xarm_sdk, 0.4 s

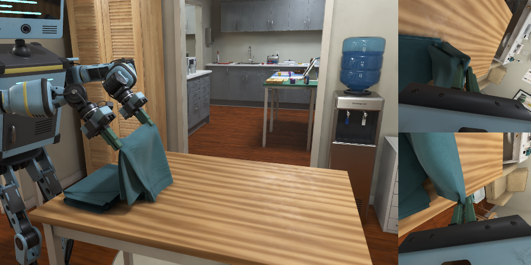R 732 -130 234, 65 13 -75, 74 14 66, 5. L 678 104 244, 65 14 -75, 73 14 67, 8. Base. Camera 1441 -831 551, -48 83 -28, 87 49 -1
right.set_servo_cartesian([732.1, -130.2, 233.6, 138.6, -0.3, 100.8])
right.set_gripper_position(36)
left.set_servo_cartesian([677.9, 103.7, 244.1, 138.2, -0.7, 101.4])
left.set_gripper_position(60)
base.move(0.0, 0.0, 0.0)

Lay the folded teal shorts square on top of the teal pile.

right.set_servo_cartesian([704.8, -137.5, 200.6, 137.6, 0.2, 100.7])
right.set_gripper_position(0)
left.set_servo_cartesian([650.9, 95.4, 211.6, 137.5, -0.6, 101.3])
base.move(0.0, -0.1, 0.0)
